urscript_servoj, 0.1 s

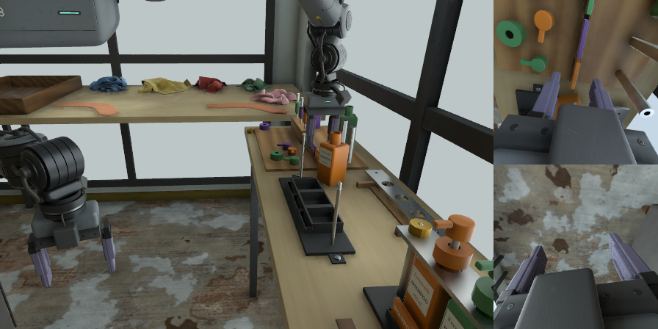R joints 7 -5 -37 91 0 -99 38, 391 24 751, 0 0 -100, 0 -100 0, 94. L joints 103 21 118 106 56 4 -53, 241 612 875, 0 0 -100, 30 95 0, 45. Torso joints 421. Base. Camera 938 128 1163, -85 34 -40, 37 93 1
servoj([0.1181, -0.0910, -0.6490, 1.5815, -0.0042, -1.7306, 0.6585]) # right
rq_move(0) # right
servoj([1.7998, 0.3752, 2.0508, 1.8490, 0.9749, 0.0620, -0.9198]) # left
rq_move(132) # left
set_torso([0.421])
set_base([0.000, 0.000, 0.0000])

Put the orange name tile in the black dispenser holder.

servoj([1.7634, 0.3888, 2.0898, 1.8245, 0.9577, 0.0361, -0.9061]) # left
rq_move(200) # left
